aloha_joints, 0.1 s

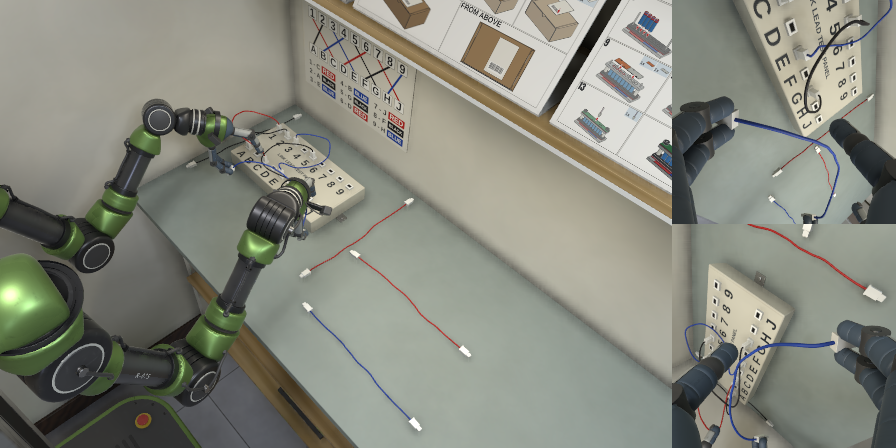R joints -10 20 114 20 -67 165, 662 -56 177, 43 25 -87, -75 -43 -50, 79, tips 0 -47 146, 12 50 147, -12 49 147. L joints 7 19 115 37 -73 153, 661 190 174, 43 -25 -86, 75 -43 50, 77, tips 0 46 146, 12 -47 147, -12 -48 147. Torso joints 519. Base. Camera 101 -804 1218, 43 49 -76, 75 -66 0
[0.130, 0.339, 2.006, 0.642, -1.266, 2.673, 0.61, 0.000, 0.046, 0.146, 0.012, -0.047, 0.147, -0.012, -0.048, 0.147, -0.181, 0.357, 1.992, 0.350, -1.167, 2.881, 0.63, 0.000, -0.047, 0.146, 0.012, 0.050, 0.147, -0.012, 0.049, 0.147, 0.519, 0.000, 0.000, 0.000]

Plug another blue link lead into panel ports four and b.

[0.130, 0.340, 2.007, 0.642, -1.267, 2.673, 0.58, 0.000, 0.040, 0.145, 0.012, -0.046, 0.145, -0.012, -0.046, 0.145, -0.180, 0.358, 1.992, 0.350, -1.169, 2.881, 0.59, 0.000, -0.040, 0.145, 0.012, 0.048, 0.145, -0.012, 0.049, 0.145, 0.519, 0.000, 0.000, 0.000]
